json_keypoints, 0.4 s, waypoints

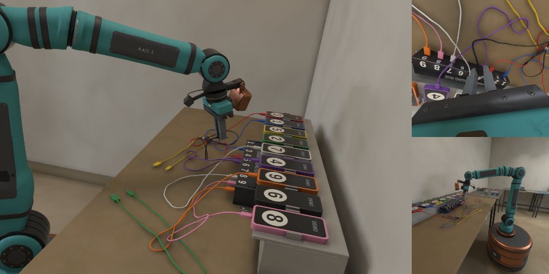R 629 157 137, 24 11 -96, -38 92 1, 15. Camera 494 -807 513, 8 92 -37, 99 -5 10
{"arm": {"points": [600.1, 144.2, 252.5, 635.5, 141.3, 136.5, 622.3, 173.6, 137.0]}}

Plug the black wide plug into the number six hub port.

{"arm": {"points": [615.1, 124.6, 191.6, 645.4, 111.3, 75.8, 647.7, 131.6, 75.9]}}
